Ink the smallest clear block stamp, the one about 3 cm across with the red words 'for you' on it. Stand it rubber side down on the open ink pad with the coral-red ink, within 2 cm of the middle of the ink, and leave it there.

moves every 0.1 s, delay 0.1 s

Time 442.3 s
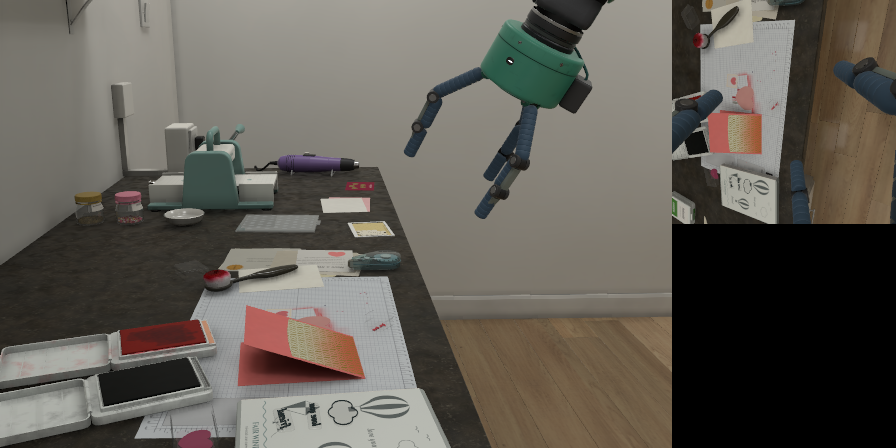C516 R538546458459587526567510573128e641377447

hold
R495505498499502500500
R488515494496505499478
R482523490493509498500
R479526489492512497464
R479525488491513497500
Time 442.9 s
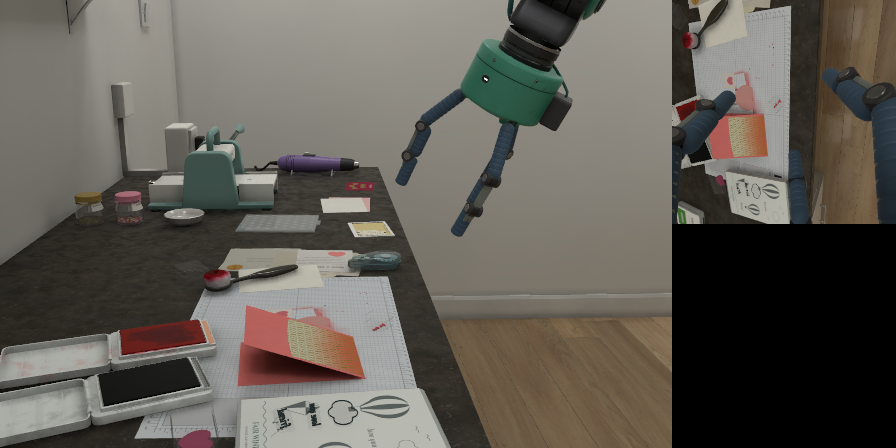C516 R532553455463590524575513565103e633380446

R479526488490513498483
R479524488490512498500
R480524489491511498500
R483524492493509499500
R488520495496506499500
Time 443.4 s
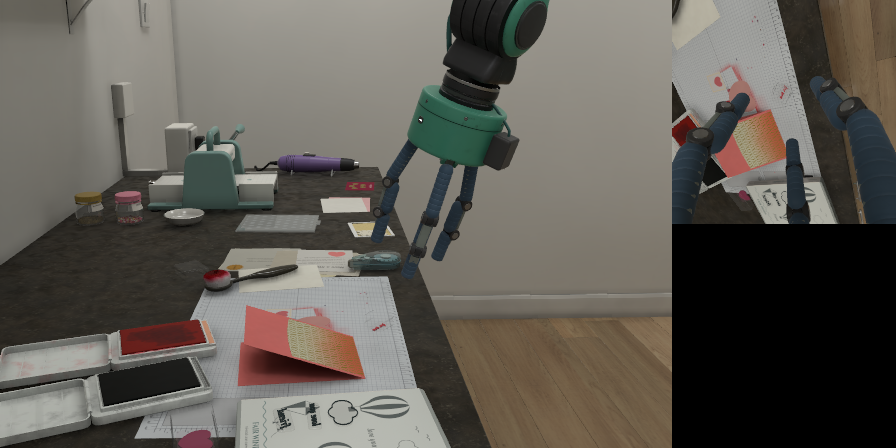C516 R521567449473595516588518544078e613389444

R493513498498503500500
hold
hold
hold
R499502500500500500482
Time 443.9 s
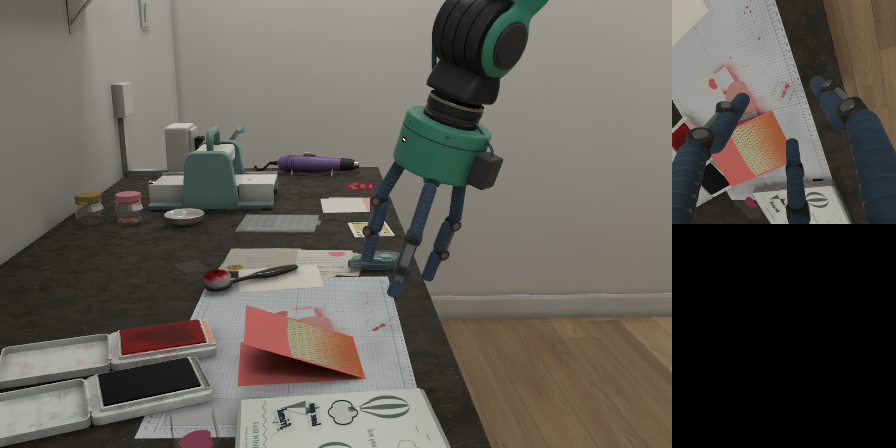C516 R518572448473595515590519540078e607394444

R497510501
R494520501499501500474
R493525502
R493522502
R495518502500500500500
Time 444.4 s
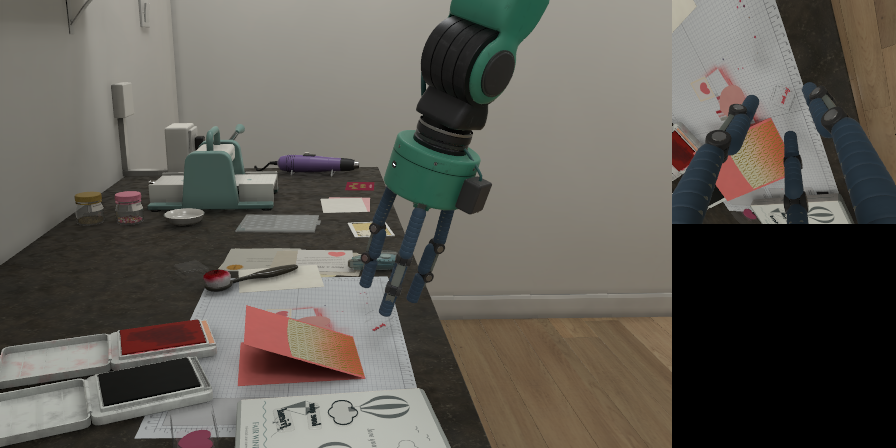C516 R516580449474595514590519538051e602399444

R496514502
R497510502
R498506501
hold
R500500500
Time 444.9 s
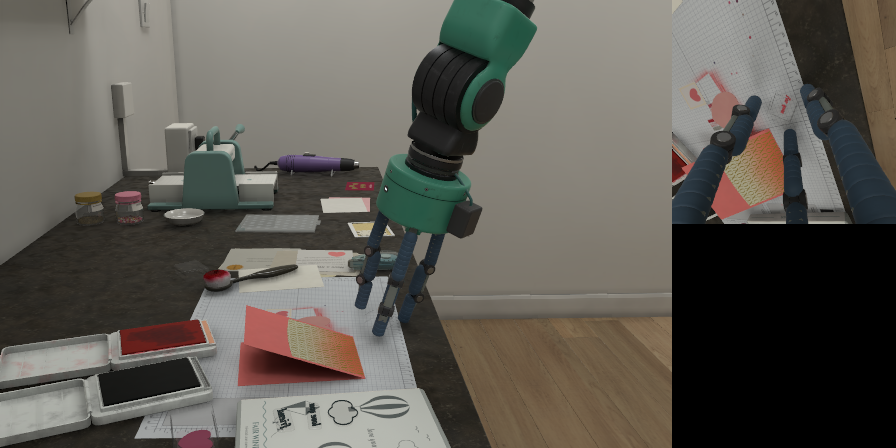C516 R514586450474596514590519538052e598406445

hold
R500500500500500500460
R500500500500500500460
R500500500500500500460
hold
R500499500500500500460
R500499500500500500465
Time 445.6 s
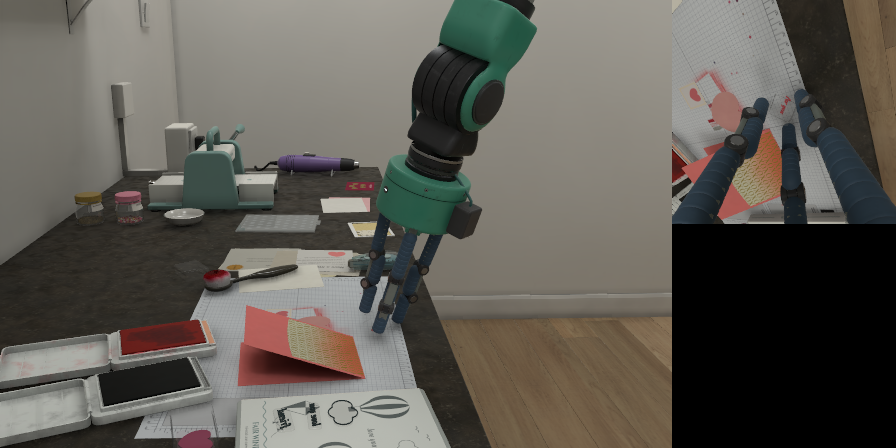C516 R514586450474595514590519538035e598406445

hold
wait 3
R499489500
R496478499
R485469497500498500500
R473469495500495500500
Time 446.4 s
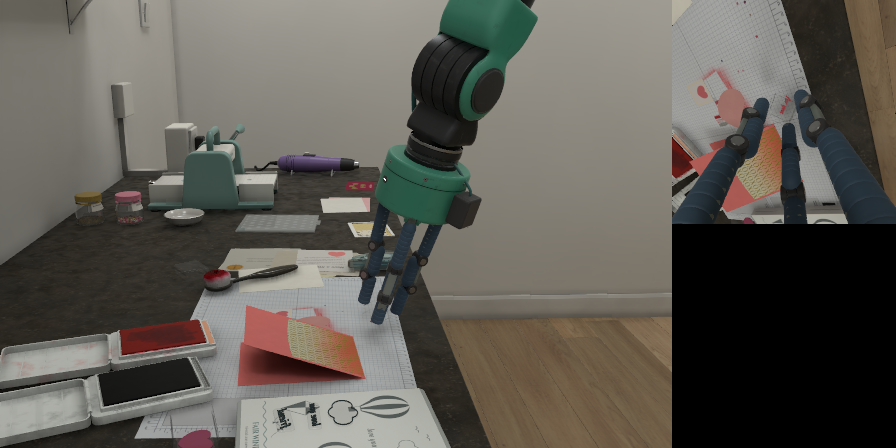C516 R513581450473595514590520538034e600402445

R460474492500493500500
R452481490500491500500
R448490489500490500500
R447494490500490501500
R447496490500489502500
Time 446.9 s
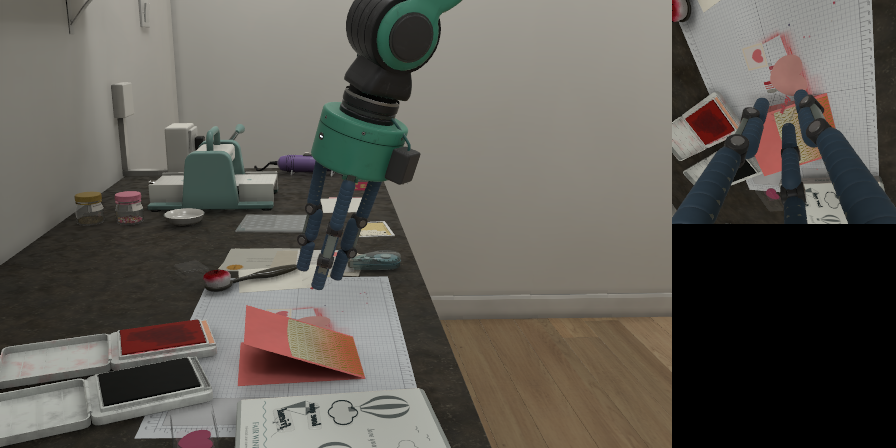C516 R492570445473596510584519551034e594402445

R447499489500489502500
R447502489500490502500
R448504490500491502500
R453507491500492502500
R460508492500494502500
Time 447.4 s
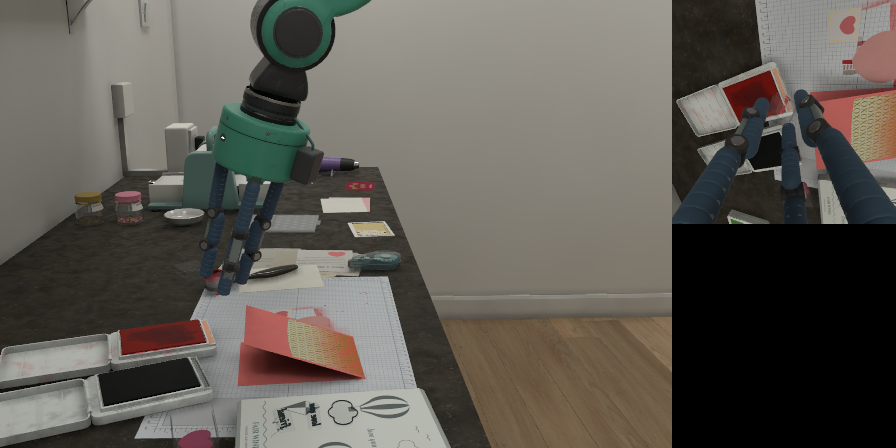C516 R463570440470595505573519565034e582417444

R470511494
R480512496500499501500
R489507498
hold
hold
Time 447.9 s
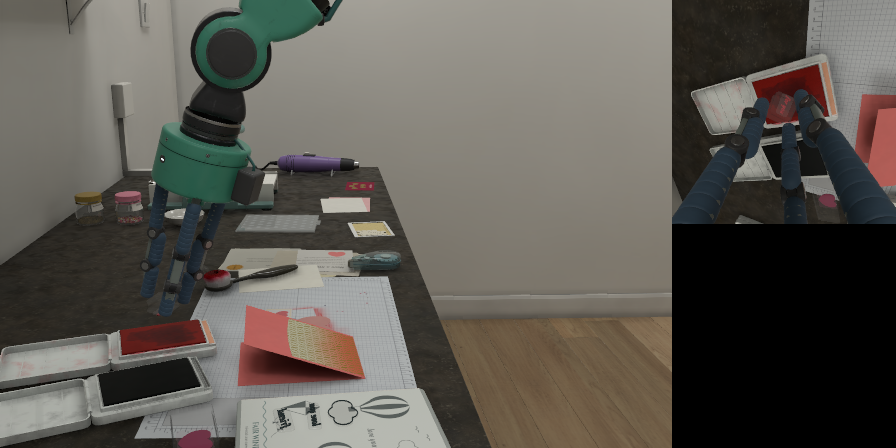C516 R448575437469595504569520570034e575430443

hold
R500507500
R500514500
R500516500
R500511500
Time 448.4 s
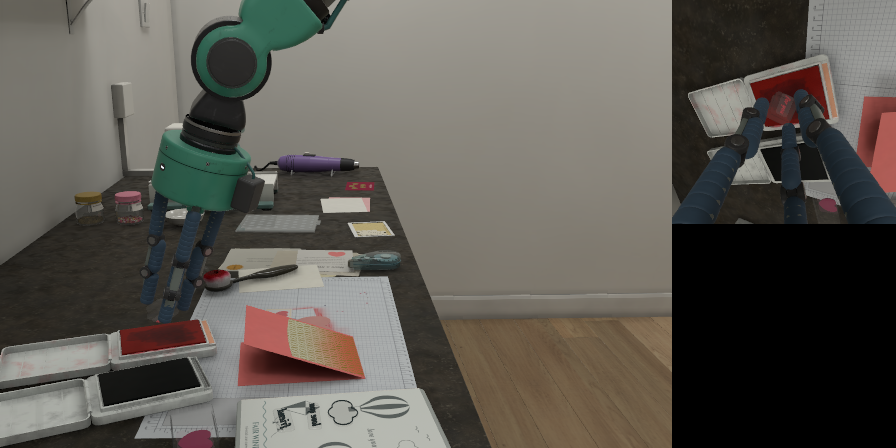C516 R448578437469595504569520569034e574432443

R500507500
R500506500
hold
hold
R500500500500500500512
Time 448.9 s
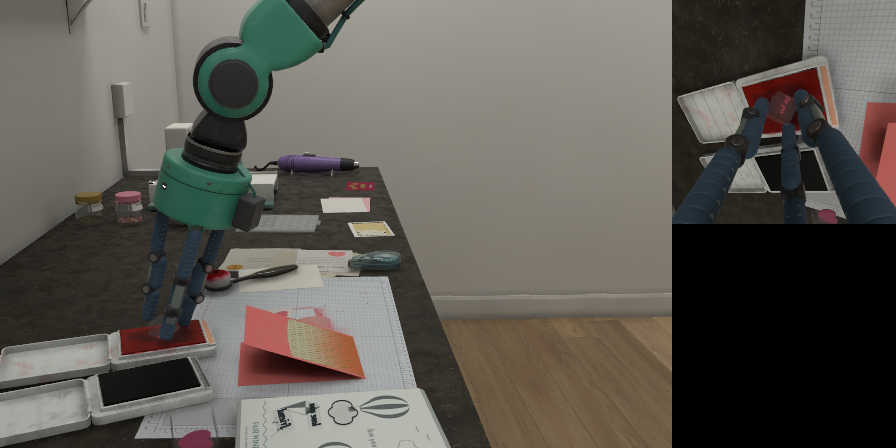C516 R448582437469595504569520569034e573435443

hold
hold
hold
hold
hold
R501497500
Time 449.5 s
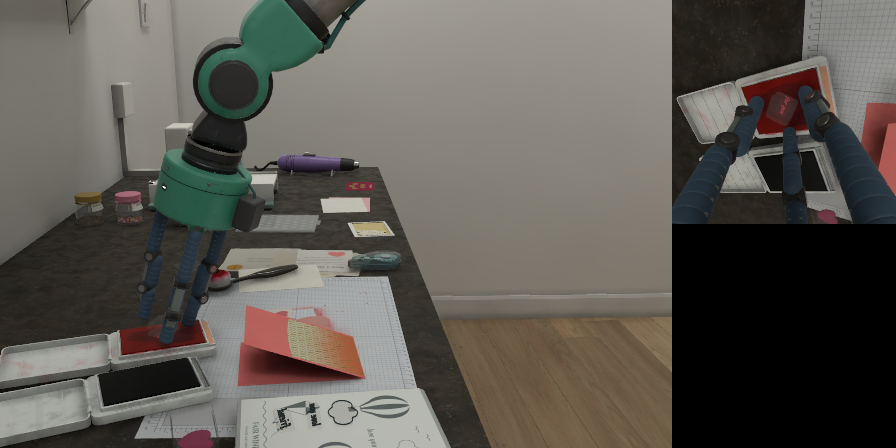C516 R448582437469595504569520569046e573435443

R502488500
R504476500500500500531
R508464499
R512458499500500500540
R514457499500500500540
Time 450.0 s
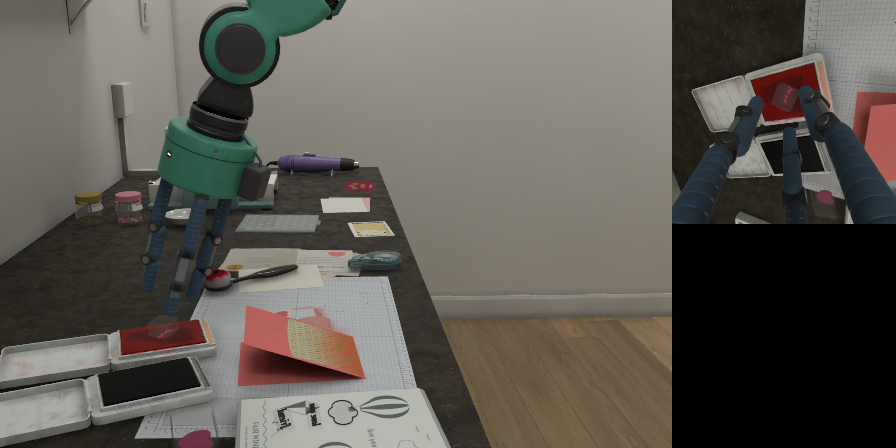C516 R451571437468595504569521569048e576427443

R514462499500500499540
R512470499500500499523
R509477499
R505487500
hold
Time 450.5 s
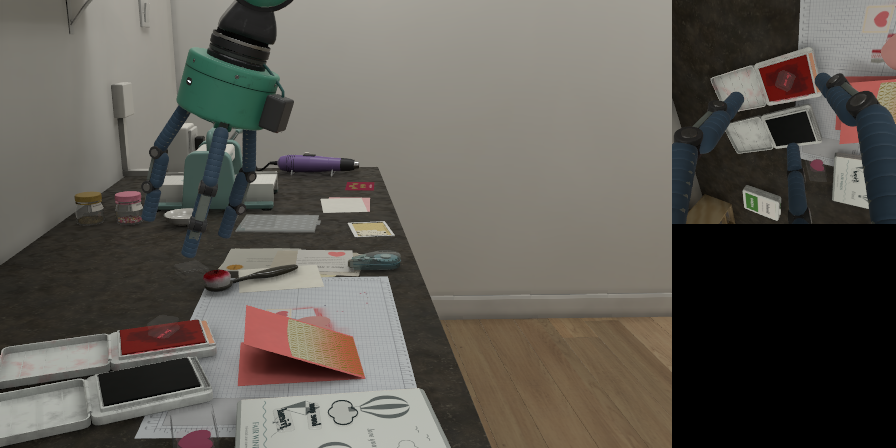C516 R457554436468595503569521570097e585411443

hold
R500500500
hold
hold
hold
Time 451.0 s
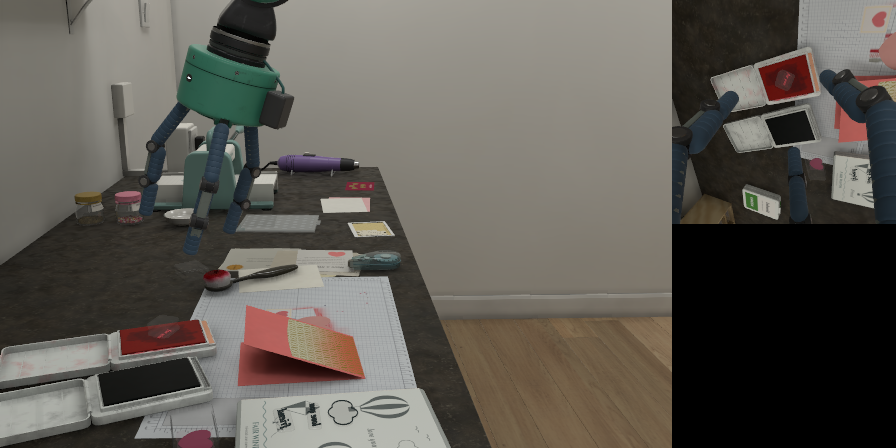C516 R457554436468595503569520570100e585411443

hold
hold
hold
hold
hold
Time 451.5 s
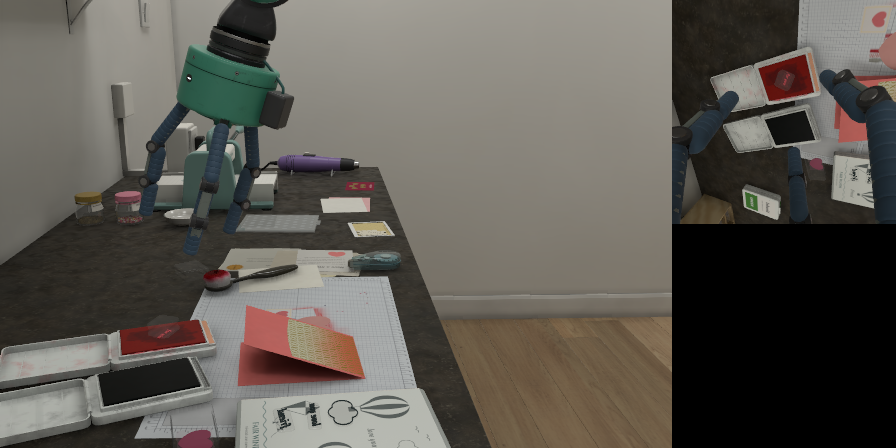C516 R457554436468595504569520570100e585411443

done
